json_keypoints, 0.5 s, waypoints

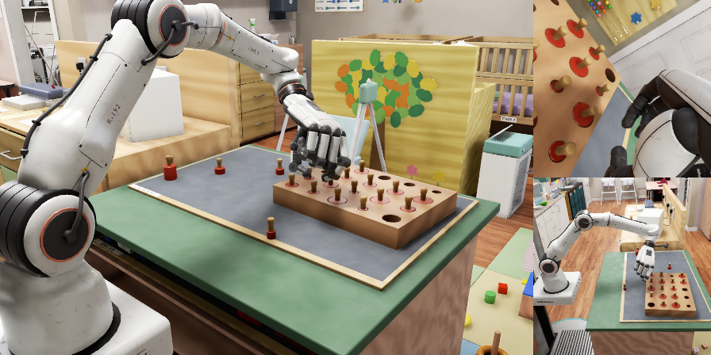R 636 -62 115, -33 -7 -94, -2 -100 8, 17, tips 24 40 154, 24 94 157, 9 62 105, -14 58 94, -31 55 84. Base. Camera -171 -627 494, 70 62 -35, 65 -76 -3
{"arm": {"points": [675.6, -54.1, 227.7, 636.5, -43.6, 113.2, 635.7, -80.6, 116.1], "thumb": [23.6, 39.5, 154.4], "index": [24.3, 93.7, 156.6], "middle": [9.1, 62.1, 105.1], "ring": [-13.9, 57.6, 93.6], "little": [-30.6, 55.3, 84.5]}, "base": [0.0, 0.0, 0.000]}

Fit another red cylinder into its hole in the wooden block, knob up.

{"arm": {"points": [574.0, -47.2, 210.1, 545.3, -15.4, 96.5, 524.1, -45.6, 99.4], "thumb": [23.7, 38.8, 154.4], "index": [24.1, 93.5, 156.5], "middle": [9.0, 62.1, 104.8], "little": [-30.3, 55.3, 84.4]}, "base": [-0.1, 0.2, 0.000]}
